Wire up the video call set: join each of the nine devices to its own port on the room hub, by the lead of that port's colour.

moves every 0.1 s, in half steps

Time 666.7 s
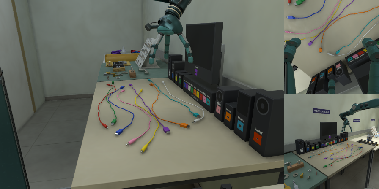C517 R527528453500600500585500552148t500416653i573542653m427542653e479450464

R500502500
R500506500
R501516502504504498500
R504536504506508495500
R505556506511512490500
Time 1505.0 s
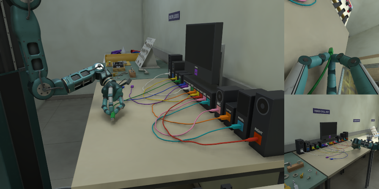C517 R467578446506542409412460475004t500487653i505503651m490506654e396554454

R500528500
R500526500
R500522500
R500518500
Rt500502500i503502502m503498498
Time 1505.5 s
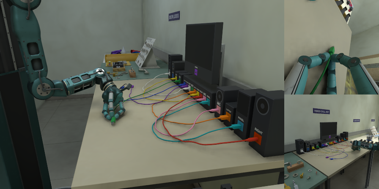C517 R467584446506542409412460476004t500486653i505503651m490506654e396554454

Rt500503500i505503504
Rt500505499i506503504m504497497
Rt500502499i502501501m505497497
Ri499499499m502499499
Rt500499500i497499498m499500500
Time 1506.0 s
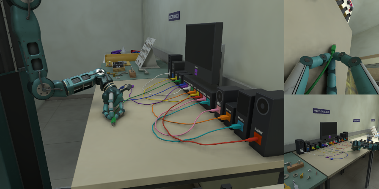C517 R467584446506542409412460475002t500489652i510506654m494503651e396554454

Rm499501501
hold
hold
hold
hold
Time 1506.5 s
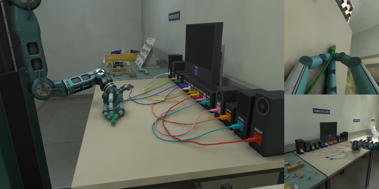C517 R467584446506542409412460475003t500488653i508505653m493504652e396554454

hold
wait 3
Rt500502500i506503500
hold
Rt500501500i506503500
Ri505503500
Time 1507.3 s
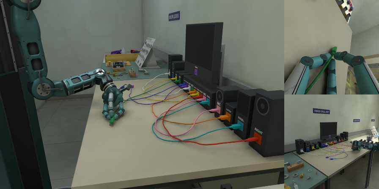C517 R467584446506542409412460475006t500490653i513508653m493504652e396554454

hold
hold
hold
hold
hold
R502502495
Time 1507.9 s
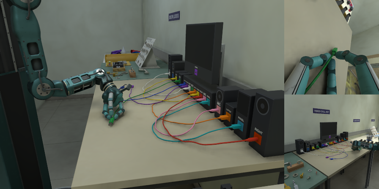C517 R467584446506542409412460475009t500489653i517510653m493504652e396554454

R503502492
R504502489
R504502489
R502504490
R500504491
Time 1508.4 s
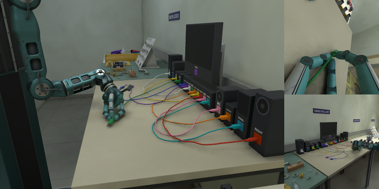C517 R468584443506542409412460476008t500489653i517510653m493504652e395554453

R500502496
Rm499500500
hold
hold
R495498498t500493500i498499500m492505500
R490496498503500501500t500492500i499500500m491505500
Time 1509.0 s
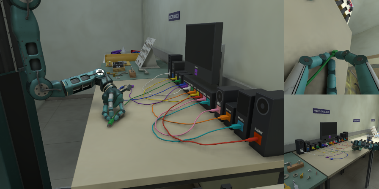C517 R467583443506542410412460475013t500486653i516509653m490506652e395554453

R492494497510500502500
R496494496516500501500m495503501
R499490494523500502500
R501488493529500503500
R502486495533500503500
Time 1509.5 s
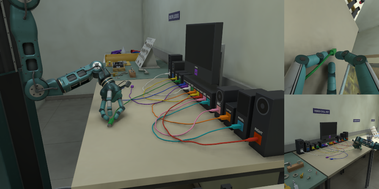C517 R467581442505559419413463468021t500482653i516509653m483510653e392554451

R501488493537500502500
R500490491538500503500
R500492491538500503500
R500494491538500503500
R498496492538500503500
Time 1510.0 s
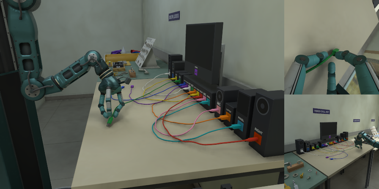C517 R467579440503583444414474457021t500482653i516509653m483510653e391554452

R498500492539500503500
R498502492539500503500
R498502492539500503500
R498504492537500502500
R496508493535500503500
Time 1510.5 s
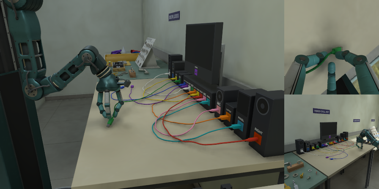C517 R466580439501597476414489450021t500481653i516509653m483510653e393554453

R496510493533500503500
R496508493528500502500i500500499
R497508495522500500500t500501499i499499499
R498512496513500500500
R499516498507500501500
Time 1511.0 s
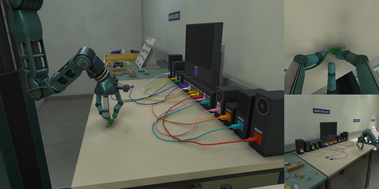C517 R465581438501600495414498448023t500478653i516509651m483510653e395554453

R498516501t500504498
Rt500505498
Ri500500502
Rt500506497
Rt500507497i501501503
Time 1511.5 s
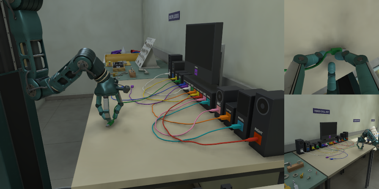C517 R465581438501600495414498448022t500478653i515509651m483510653e395554453

Rt500491499i506503499
hold
Rt500490499
Rt500494500i506503499
Ri507504500
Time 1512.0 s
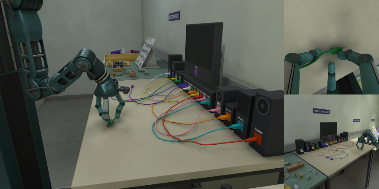C517 R465582439500600496414498448034t500466653i520511649m483510653e395554453

Rt500499500i508505501
Ri511506503
Ri513507503
Ri513507503
Ri511507501
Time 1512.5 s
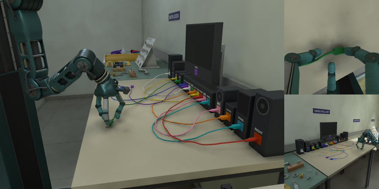C517 R465582439500600496414498449048t500465653i537521652m483510653e395554453

hold
Ri502501500
hold
hold
R500498500
R500492500500502500500
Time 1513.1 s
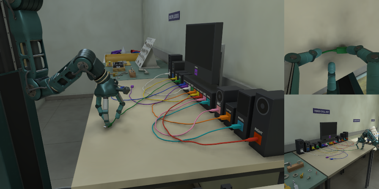C517 R465582439500600496414498448051t500465653i541524652m483510653e395554453

R502492499500508500500
R504498498500514500500
R504502496500520500500
R504502496500526500500
R506502495500530500500
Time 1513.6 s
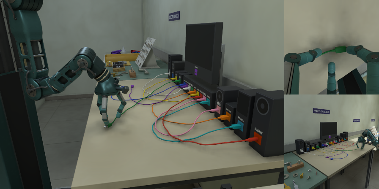C517 R466581438500600496408498461051t500465653i541524652m483510653e395554453

R506502495500532500500
R508502494500532500500
R507502496500530500500
R507502496500526500500
R504502496500520500500
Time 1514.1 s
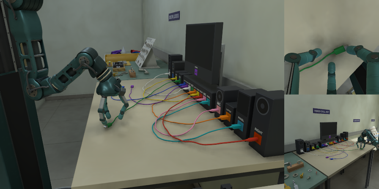C517 R468581437498600497401498488051t500465653i541524652m483510653e395554453

R503504496500514500500
R502506499500510500500
R500506500
hold
hold
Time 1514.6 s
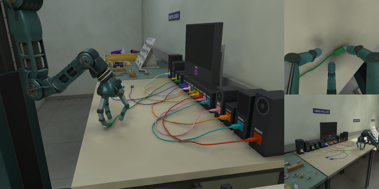C517 R468581436498600497400498496051t500465653i541524652m483510653e395554453

hold
Rt500510501i499500500m503498500
hold
Rt500511500
Rt500510499
Rt500507499
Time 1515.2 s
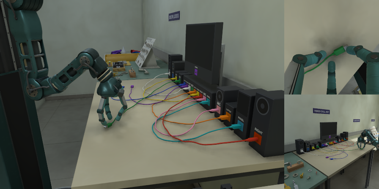C517 R468581436498600497400498495039t500479653i540523652m486508653e395554453

hold
hold
hold
hold
R499508498495502503500
R498514496489502505500
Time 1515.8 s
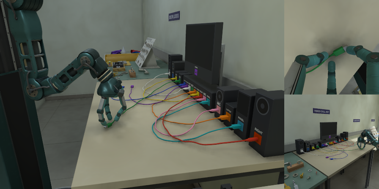C517 R468582436498600495400497496037t500482652i540523652m486508653e395554453

R499516498
R500514500
R500512500
R500510500
R500508500i500500501
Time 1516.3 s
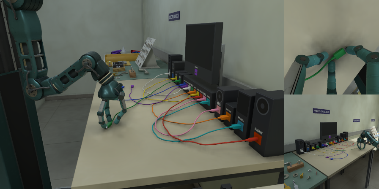C517 R468585436496600492400496496037t500482652i540523652m486508653e394554453

R500506500i499500501
hold
Ri498499501
Rt500499500m499500500
Rm499501499
Rt500507500i498499500m506496500
Rt500508500m506497500
Rt500508501i499499499m506497500
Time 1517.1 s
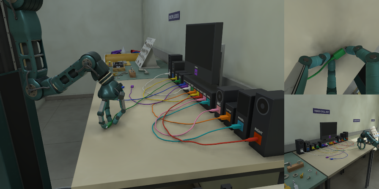C517 R468585435496600491400495497029t500488653i540523653m491505653e394554453

Rt500509499m505497499
Rt500506499
R498508501t500504498i499500499
Rt500502497m505497498
Rt500501496i498499500m506496497
Rt500500496m507496497
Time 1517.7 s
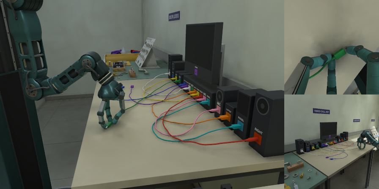C517 R468585436496600492400496496027t500490652i541524652m492504653e394554453

Rt500500497i497498501
hold
hold
R501504502493498504500
R502504504487498509500
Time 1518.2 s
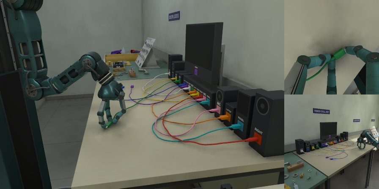C517 R468585436495599490400495496026t500489650i540523652m494503652e394554453

R502504504479498513500
R502504504473496514500t500507502i502501500m497502501
R502504504471496514500t500507501i502501500m495503501
R502504504471496514500t500507501m493504502
R502504504470496515500t500502502m493504502
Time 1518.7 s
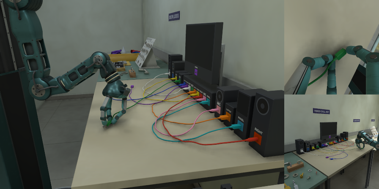C517 R468585436485594470402483496023t500494651i540523653m493504652e399554453

R502504504470496515500t500497502
R501506506470496515500t500492501m495503503
R500508504470496515500t500494499m498501503
R500508504471496513500t500494498m502499501
R502508504471496513500t500493499m503498501
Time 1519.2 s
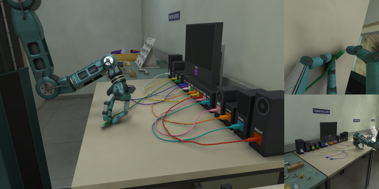C517 R468584436475579444405469499027t500491652i540523653m492505653e405553455

R502508504469496514500t500493500m503498500
R504506503469496514500t500495503
R502506504469496514500t500503502m500500499
R501506502471496513500t500507501
R500508500474496511500t500508501m498501500
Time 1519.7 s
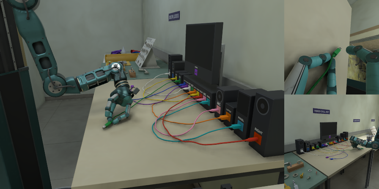C517 R468584437469555422409458507026t500490652i540523653m494504653e409552459

R501506502478496509500t500507501
Rt500500501
Rt500497500m500500499
R500504500500500500500t500496499
Rm501499498
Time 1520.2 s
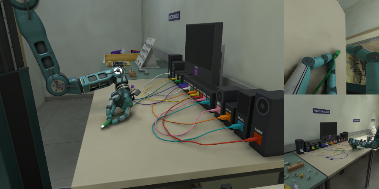C517 R468584437468545417411455510026t500491653i540523653m493504653e411552460

hold
hold
R501500497505500497500m499500501
R501498497511502495500m498501502
R501494497517502494500m499501502
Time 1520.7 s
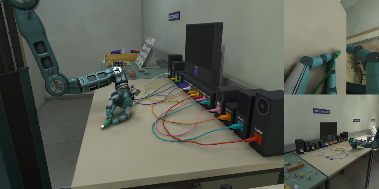C517 R469584437469549418410456508027t500490652i540523653m492504652e410552460

R498490496522502491500
R500490496528502488500m501499500
R499490494531502486500
R499490494534502487500
R499492494534500487500
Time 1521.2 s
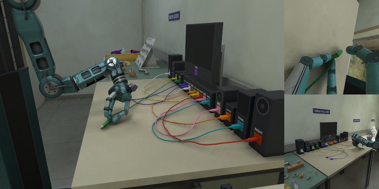C517 R468582436474571435406465499027t500490652i540523653m492504653e406553456

R499492494533502486500m500500499
R497494495533502486500
R497494495535502485500
R496498493536502486500
R496500493536502486500
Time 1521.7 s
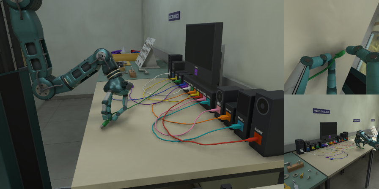C517 R468581436483589458403477492027t500490652i540523653m492504652e401554453

R496502496533502486500
R496506496531502486500
R496508496531502486500
R496508497528502488500
R497506499521500489500
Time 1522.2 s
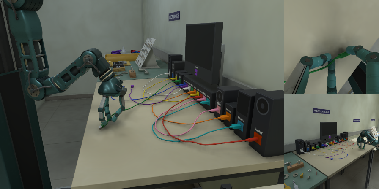C517 R467582435495599488401493489027t500490652i540523653m492504652e396554453

R499506498514500493500
R499508498509500495500
hold
hold
hold
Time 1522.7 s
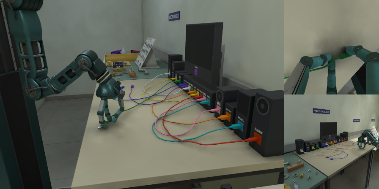C517 R467583435499600496401498489027t500490652i540523653m492504652e394554453

Rt500492500m494503500
hold
Rm494503500
Rm494503499
Rm494504500
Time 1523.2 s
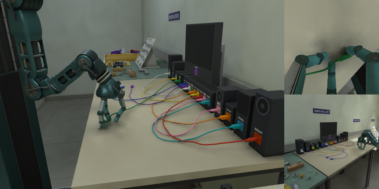C517 R467583435499600496401498489036t500482652i540523653m486508652e394554453

Rm493504501
Rm494503501
hold
hold
hold
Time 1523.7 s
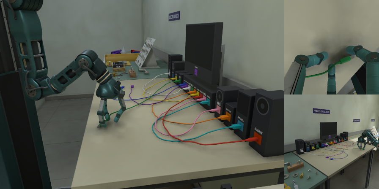C517 R467583435499600496401498489043t500482652i540523653m478512653e394554453

hold
hold
hold
R502506504
R505510509
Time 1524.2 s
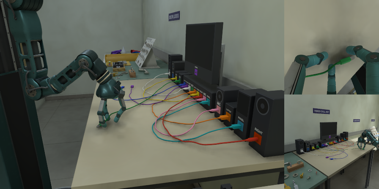C517 R468583435499600496401498489043t500482652i540523653m478513653e394554453

R505510513
R505508513
hold
R502504504
hold
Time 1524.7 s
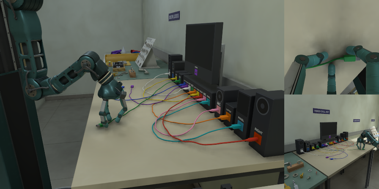C517 R469584438499600496401498489043t500482652i540523653m478513653e394554453

hold
Rm493504500
Rm492505500
Rm491505500
Rm491505500
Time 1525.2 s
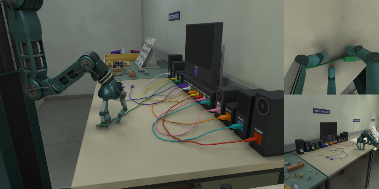C517 R469584438499600496401498489049t500482652i540523653m471517653e394554453

Rm490506500
Rm490506500
Rm491505500
hold
hold
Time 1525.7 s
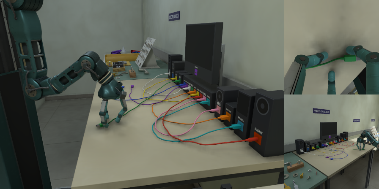C517 R469584438499600496401498489059t500482652i540523653m457525653e394554453

hold
R497490499501502502500
R494480496499504503500
R488484490495506503500
R482496487493508504500
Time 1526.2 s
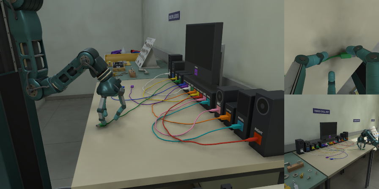C517 R467581437497600495400497491060t500482652i540523653m457525653e395554453

R476502483491510505500
R476502483491510505500
R476502483489512505500
R476504483489512505500
R478504484491510505500
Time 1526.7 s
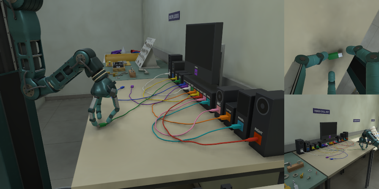C517 R460581432492599486400492503060t500482652i540523653m457525653e391554454

R482502487493508504500
R489502492
hold
hold
hold
Rt500496500m510494500
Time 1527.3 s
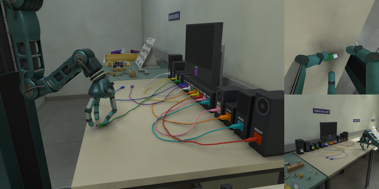C517 R458581430490598484401491506060t500482652i540523653m457525653e390554454

Rm509495501
Rm508495501
Rm508495500
Rm509495500
Rm509495499
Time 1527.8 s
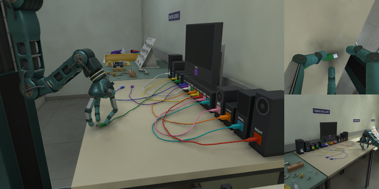C517 R458581430490598484401491506052t500478652i540523653m470517654e390554454

Rm509495499
Rm507496499
hold
hold
R502508499
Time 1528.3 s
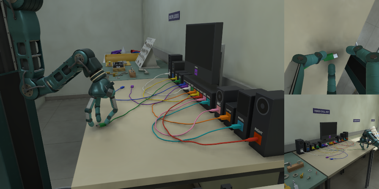C517 R458581430490598484401491506045t500478652i540523653m479512652e390554454

R504514500
R504516500
R502512499
R500510500
hold
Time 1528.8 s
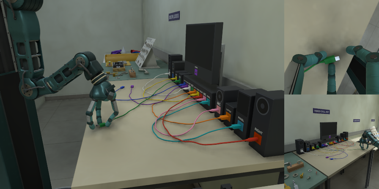C517 R459584430490598484401491506045t500478652i540523653m479512652e389554455

R500504500
hold
hold
Rt500506500m504498501
hold
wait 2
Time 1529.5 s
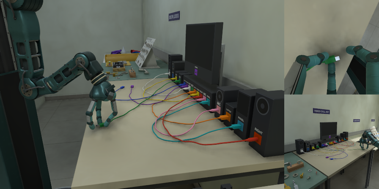C517 R459584430490598484401491506038t500484652i540523653m483510653e389554455

hold
hold
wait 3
R504502498500496500500
R507502496500492500500
R511502495500488500500
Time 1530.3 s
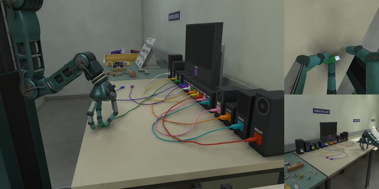C517 R460584430491598484400491502038t500484652i540523653m483510653e390554454

R512502494500486500500m501499500
R514502493500484500500
R512502494500484500500
R512502494500484500500m502499500
R514502493500484500500
